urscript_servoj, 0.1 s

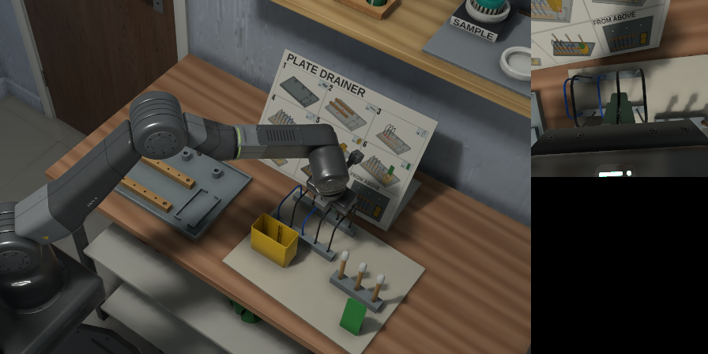R joints 42 57 45 15 65 -41, 592 -492 138, 33 3 -94, -8 -99 -6, 3. Torso joints 482. Base. Camera -339 -870 1429, 54 33 -77, 56 -83 4
servoj([0.7330, 0.9925, 0.7835, 0.2685, 1.1405, -0.7234])
rq_move(248)
set_torso([0.482])
set_base([0.000, 0.000, 0.0000])

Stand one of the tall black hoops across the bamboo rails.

servoj([0.7330, 0.9895, 0.7811, 0.2677, 1.1457, -0.7220])
rq_move(255)
set_base([0.000, 0.000, -0.0001])
